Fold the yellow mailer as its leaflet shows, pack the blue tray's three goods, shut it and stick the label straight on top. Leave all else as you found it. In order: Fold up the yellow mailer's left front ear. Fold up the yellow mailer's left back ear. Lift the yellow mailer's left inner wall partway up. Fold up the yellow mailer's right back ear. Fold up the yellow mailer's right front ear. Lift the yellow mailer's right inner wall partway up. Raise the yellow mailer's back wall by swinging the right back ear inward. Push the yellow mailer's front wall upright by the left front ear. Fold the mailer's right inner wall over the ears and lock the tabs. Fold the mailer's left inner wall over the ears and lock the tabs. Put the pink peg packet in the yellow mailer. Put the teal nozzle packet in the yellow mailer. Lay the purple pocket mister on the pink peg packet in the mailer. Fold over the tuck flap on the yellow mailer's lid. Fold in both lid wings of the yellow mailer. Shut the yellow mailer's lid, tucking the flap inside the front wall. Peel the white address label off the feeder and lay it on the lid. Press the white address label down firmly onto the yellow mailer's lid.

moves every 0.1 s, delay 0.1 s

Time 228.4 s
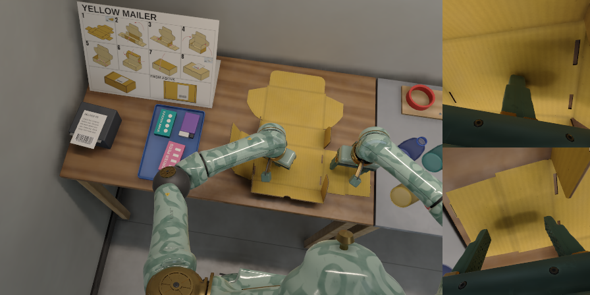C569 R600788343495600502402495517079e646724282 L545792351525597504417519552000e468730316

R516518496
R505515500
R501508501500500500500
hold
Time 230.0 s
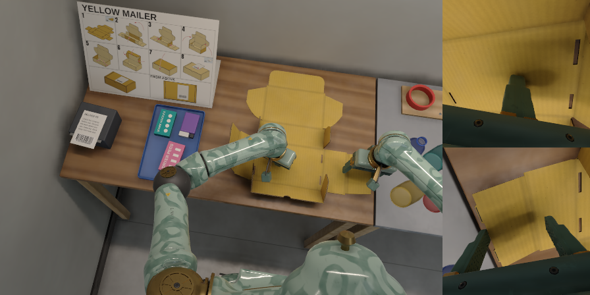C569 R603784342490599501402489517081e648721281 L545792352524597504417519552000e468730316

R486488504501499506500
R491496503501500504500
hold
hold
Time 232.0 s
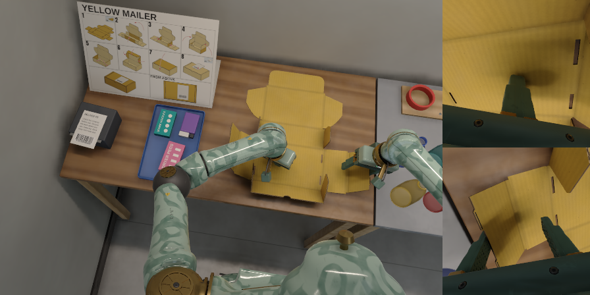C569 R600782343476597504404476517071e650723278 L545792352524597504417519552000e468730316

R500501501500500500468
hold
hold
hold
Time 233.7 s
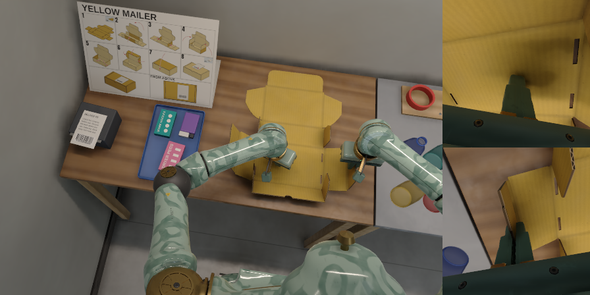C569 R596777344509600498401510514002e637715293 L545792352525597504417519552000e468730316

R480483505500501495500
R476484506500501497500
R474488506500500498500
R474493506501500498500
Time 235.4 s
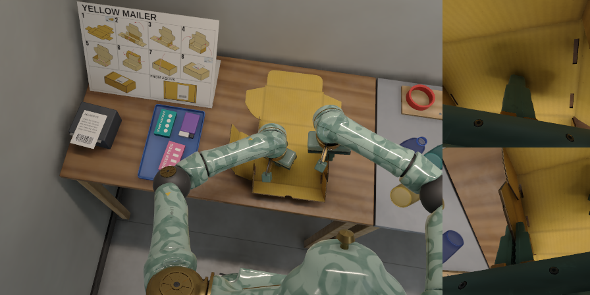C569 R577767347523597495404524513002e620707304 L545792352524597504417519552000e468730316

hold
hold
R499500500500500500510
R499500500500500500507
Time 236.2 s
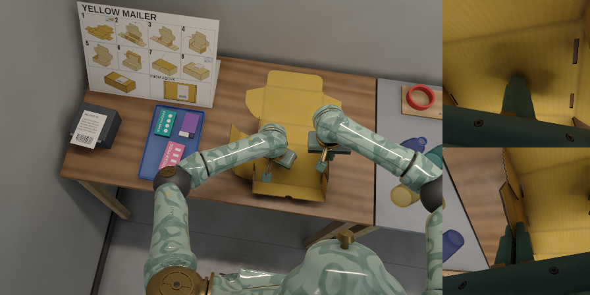C569 R577767347523597495404524513003e620707304 L545792352524597504417519552000e468730316

hold
hold
R499498501500501501518
R497490502501502502500
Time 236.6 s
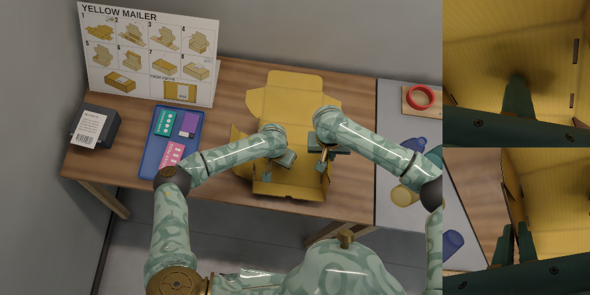C569 R576767347523597495404524513027e620707304 L545792352524597504417519552000e468730316

R495480504
R494474503
R495477507501500501500
R503499524504499505500
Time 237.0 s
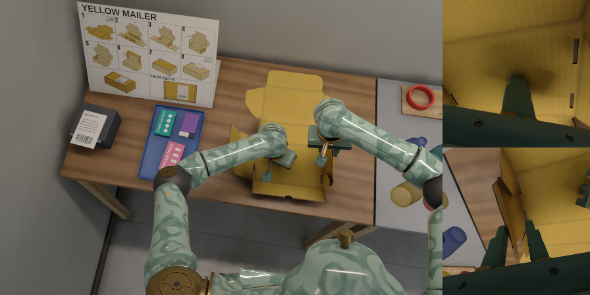C569 R574758349522598497404522515027e619701305 L545792352524597504417519552000e468730316

R511522542507498509503
R516534551509498511500
R516535550510498511500
R513534541509499509500
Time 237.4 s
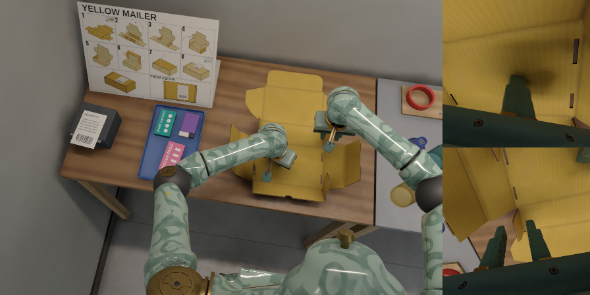C569 R579767365509599506401509514030e618709304 L545792351524597504417519552000e468730316

R509534531507499506496
R504533519
R501530509502499501490
R500519503
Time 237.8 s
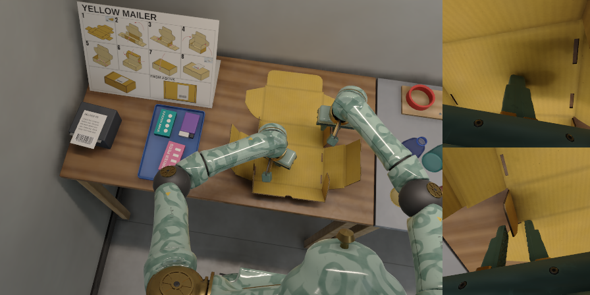C569 R582782376502599512401500513020e609716304 L545792351524597504417519552000e468730316

R500507501501500500480
hold
hold
hold
hold
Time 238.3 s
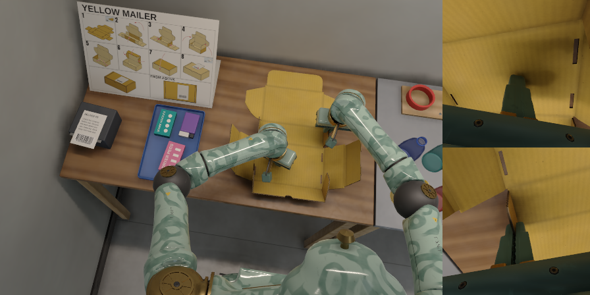C569 R582783377502599513401500513002e609717303 L545792351524597504417519552000e468730316

hold
R498498498502500500500 L499511498
R498495494503500500500 L499514497
R497492487505500501500 L499515497
R496489481506500501500
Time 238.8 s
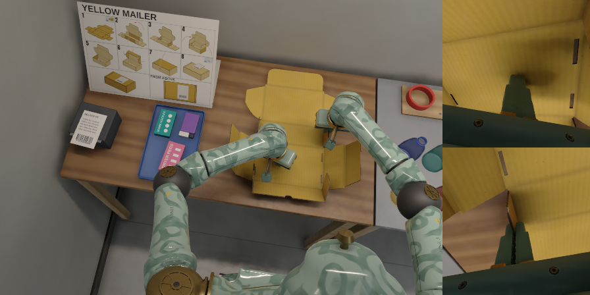C569 R582782375504598518401501514002e616719301 L545792351524597504417519552000e468730316

R495490476507499500500
R494492473507499500500
R492497472507499501500
R492502471506498501500
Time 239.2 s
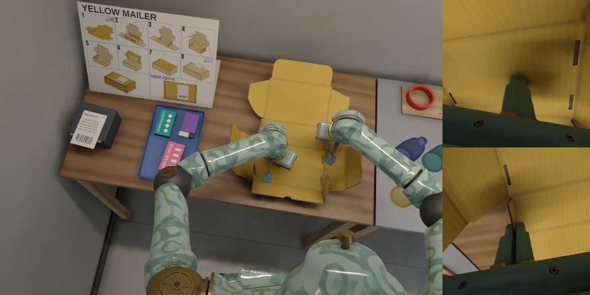C569 R582779367506595532401502515003e629721295 L545792351524597503417519552000e468730316

R492508471506498501500
R492513472506498501500
R492518476506497500500
R493521481505497500500e507511489
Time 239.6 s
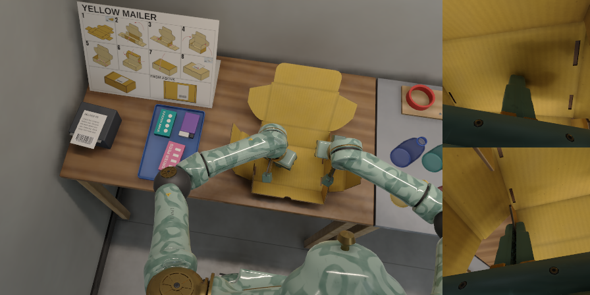C569 R580780357508589544401501516003e635726289 L545792351524597503417519552000e469730316

R495522485503498500500
R496521490502498501500
R497516495
R497512499
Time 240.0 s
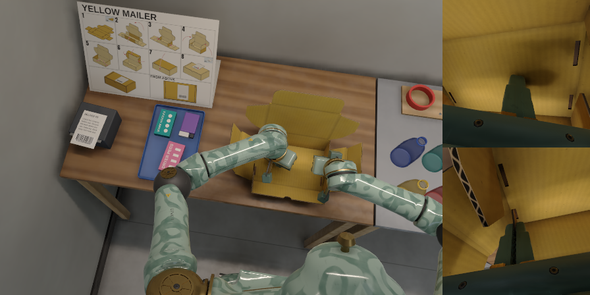C569 R579785351508585552401500516003e636728286 L545792351525597504417519552000e469730316

hold
hold
L493490500501505502510
L487466500503510503519
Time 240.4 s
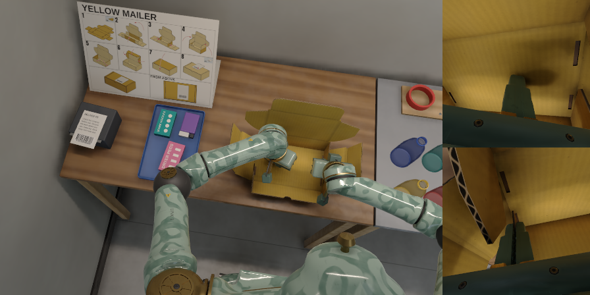C569 R579786351508585552401500515003e636729286 L545792351524597504417519553000e468729316

L484451500504515504500
L483454497503519505521
L483467497501524506500
L482479497499529507523
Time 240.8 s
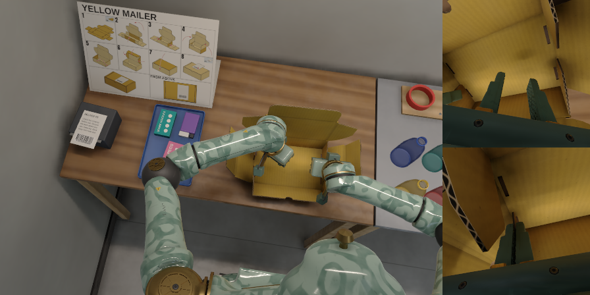C569 R578787352507585552401500513002e636729286 L539774350520598504431511571040e461720320

L480486496498532508500
L480490495498533509521
L480494496496533508500
L481498497494532506519
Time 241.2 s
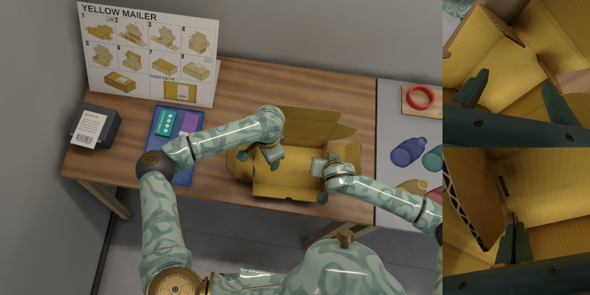C569 R578787352507585552401500513002e636729286 L531769348508600495469507595084e460715322

L480503498490532505500
R501504498499500500500 L482506498489529504500
L489505499492519502500
hold
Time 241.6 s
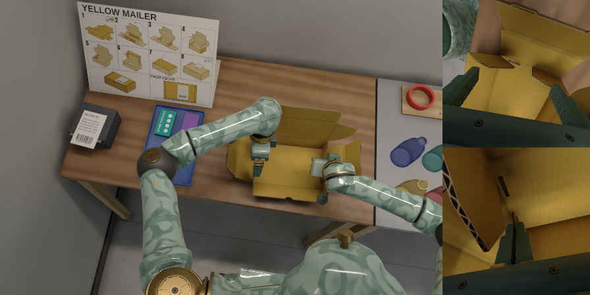C569 R578787351507585552401500513002e636729286 L523770348497598481510519598103e462714322

hold
hold
L502505498501499500500
L503509495502498499500
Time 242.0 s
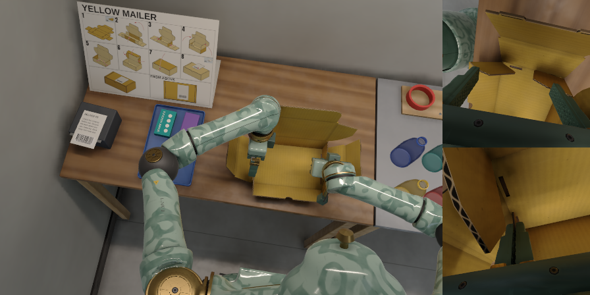C569 R579787351507585552401500513002e636729286 L523770348496598480513520597103e462714322

L503512494502498499500
L503511495502498499500
L503507497
hold
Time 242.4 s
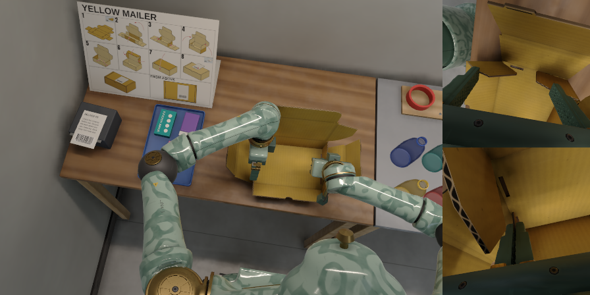C569 R579787351507585552401500513002e636729286 L524774346498599484510516598103e461717321

L500504498
L500503498499500500503
hold
L499503499
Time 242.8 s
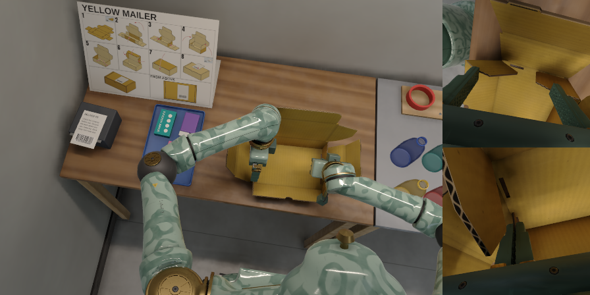C569 R579787351507585552401500513002e636729286 L524774346499599485510515598106e461717321

R500503500497500500500 L499504499
R500503499491500501500 L499505500502500500500
R500503499485499501500 L499507500505500500495
R500503499482498502500 L499506501
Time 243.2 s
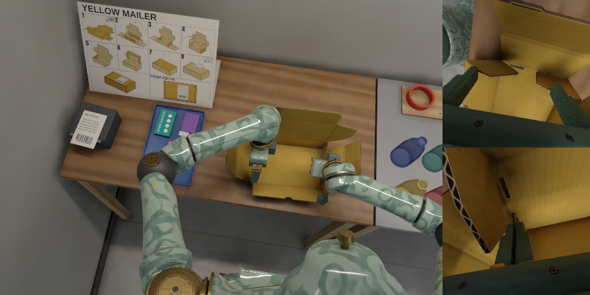C569 R578787351506588547401500513003e635728287 L524775346499599489510511599103e460718320

R500504500481498502500 L499505503499500501492
R499504500481499502500 L500505505498500501500
R499504499482499502500 L501505507498500500492
R498504500488499501500 L501506509
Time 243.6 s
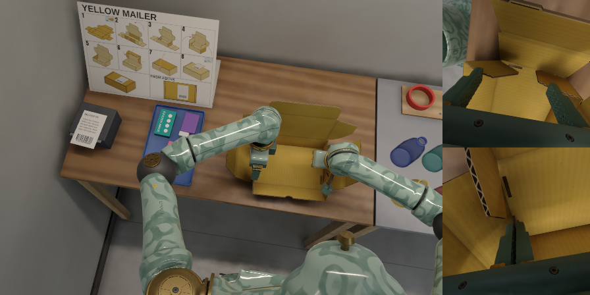C569 R578786351503597524401500512003e632724292 L525775346499599488510512599086e461718321

L501506509500500500492
L501507509
L501507508501500501492
L501509509
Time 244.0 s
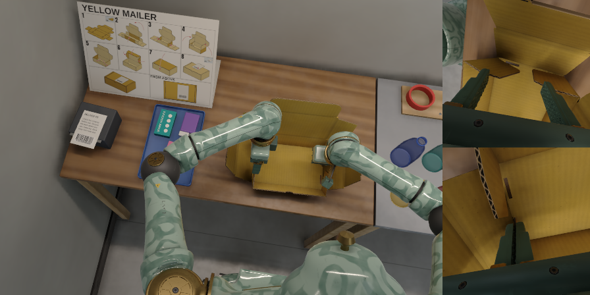C569 R578786351502598518401500511002e630723293 L525775349499599487510513599068e464718321

L501510509502500500492
L500512510505500500500
L499513508508500500492
L498513507507500500500
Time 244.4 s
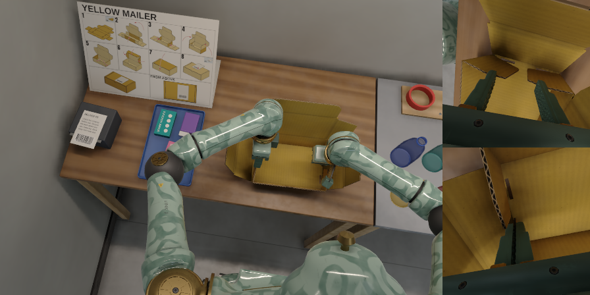C569 R578787351502598517401500511002e630724293 L526776352499600490510510599048e465718321

L498511503503500500492
hold
hold
R500500501500500500500
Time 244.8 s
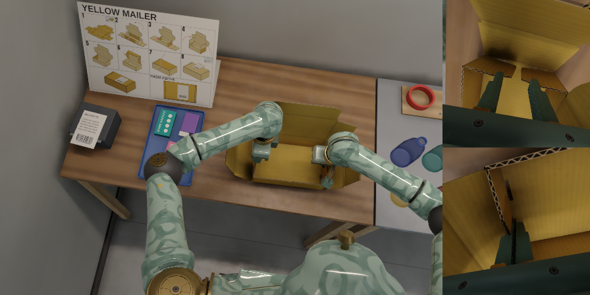C569 R578787351502598518401500511002e630724293 L527777353499600494511506599037e464719321

hold
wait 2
R499500501500500500518 L498510501503500500497
R499497500500499500517 L499511502505501499493
R500476496499498500500 L499511502507501499500
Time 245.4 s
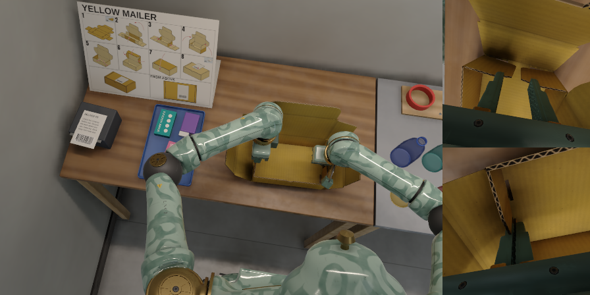C569 R578787351502598518401500512020e630723293 L527777354500600497511503599029e463720320

R503454492499499501493 L498511502507500500500
R508442491498500503500 L498511501504500500500
R515444491498500504500
R526456495498500507500
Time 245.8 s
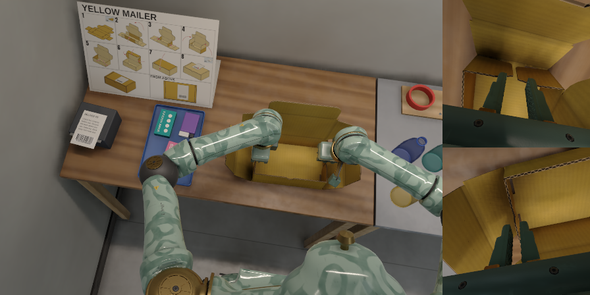C569 R580768347499599517401497510012e639713293 L527777354501600506511494599029e461720320

R537472499499499509500
R548489503501498512500
R551504505503498513500
R540525504502499509500
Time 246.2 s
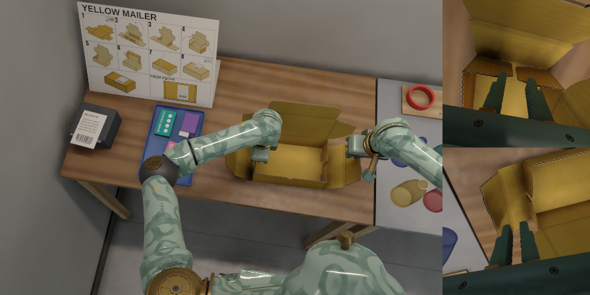C569 R596758347485597517402483508012e653712280 L527777354501600505511495599029e461721320

R523538503501500505500
R509530502501500502500
R503512501
R500502501
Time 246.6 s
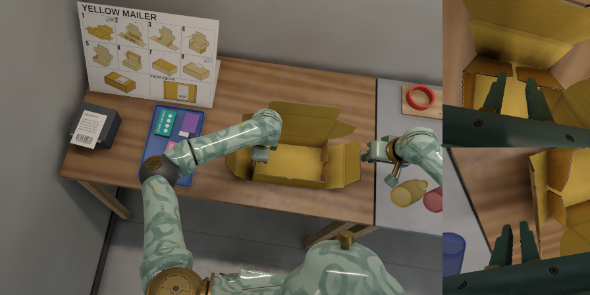C569 R605770347477595519403476507012e656717275 L527777354501600505511495599029e461721320

hold
R497500501500500501503
R486497502500499505500
R473495503501498511514
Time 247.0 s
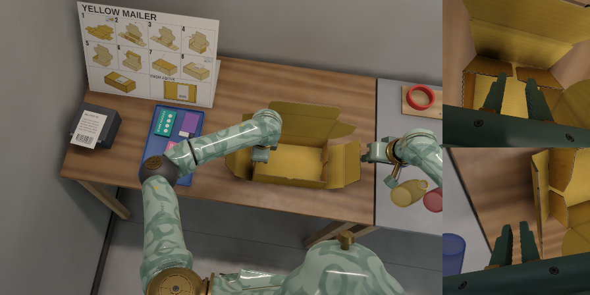C569 R604770347476595520403475507015e655717275 L527777354501600505511495599029e461721320

R466496503501497515500
R466498503501497516514
R466503504501498515500
R464507504501498513509
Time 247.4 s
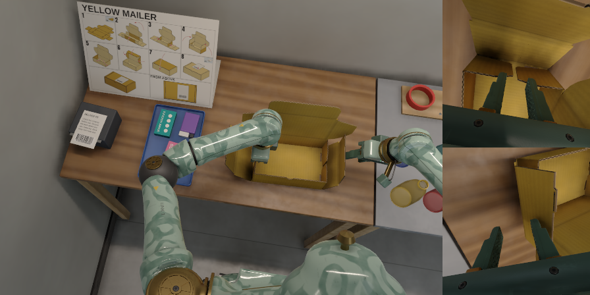C569 R591768348457588520410456503043e652722276 L527777354501600505511494599029e461721320

R462511503501498510500
R462511504501498507503
R472514503501499504500
R483515502500500500500
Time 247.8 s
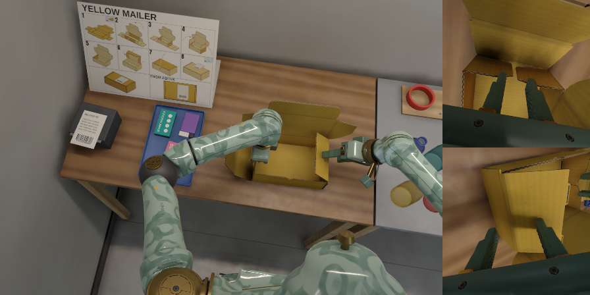C569 R576772350445581520417444500055e645728279 L527777354501600505511494599029e461720320

R491513501499502493500
R494509502499503485500
R495509503498503481500
R496511504498503481497
